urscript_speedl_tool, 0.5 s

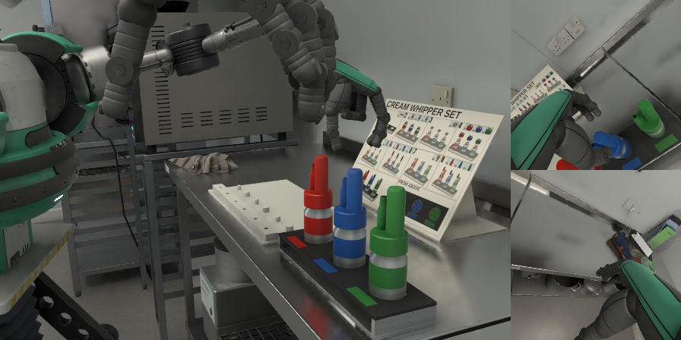R -27 28 287, -1 100 0, 99 1 -13, 96, tips 15 -12 123, 21 106 124, 4 106 125, -13 107 122, -28 104 102. L 156 152 771, 1 100 0, -96 1 -28, 50, tips 15 -14 124, 24 -79 125, 6 -79 125, -10 -39 65, -21 -39 59. Base. Camera 426, -1 25 97, 100 3 0

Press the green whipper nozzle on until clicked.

speedl(in_tool([0.000, 0.000, 0.000, 0.00, 0.00, 0.00]), a=5) # right
rq_move(0) # right
set_thumb([0.000, 0.000, 0.000]) # right
set_index([0.000, 0.000, 0.000]) # right
set_middle([0.000, 0.000, 0.000]) # right
set_ring([0.000, 0.000, 0.000]) # right
set_little([0.000, 0.000, 0.000]) # right
speedl(in_tool([-0.220, 0.064, -0.007, 0.00, 0.00, 0.33]), a=5) # left
rq_move(123) # left
set_thumb([0.000, 0.000, 0.000]) # left
set_index([0.000, 0.000, 0.000]) # left
set_middle([0.000, 0.000, 0.000]) # left
set_ring([0.000, -0.002, 0.000]) # left
set_little([0.000, 0.000, 0.000]) # left
set_base([0.000, 0.000, 0.000])
